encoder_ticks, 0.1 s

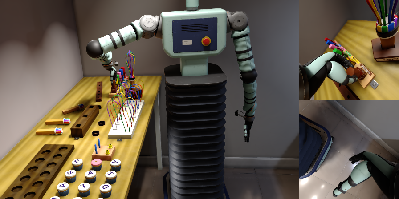R joints -10 13 -1 43 34 -49 16, 56 -335 555, -67 24 -70, 64 -27 -71, 81, tips 13 -10 103, 18 89 104, 3 90 105. L joints -35 69 9 112 85 -55 4, 245 483 920, -19 6 -98, -95 26 20, 22, tips 13 -21 105, 20 -56 105, 5 -56 106. Torso joints 373. Base. Camera -1761 230 1588, 93 1 -37, -1 -100 -6
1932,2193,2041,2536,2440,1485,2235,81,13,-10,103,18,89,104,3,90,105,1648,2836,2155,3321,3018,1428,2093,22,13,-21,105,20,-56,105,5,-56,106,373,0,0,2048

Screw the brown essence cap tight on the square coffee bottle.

1932,2193,2041,2536,2441,1484,2235,81,13,-10,103,18,89,104,3,90,105,1689,2857,2134,3263,3213,1372,1752,5,14,-34,101,19,-51,104,5,-51,103,373,0,0,2048
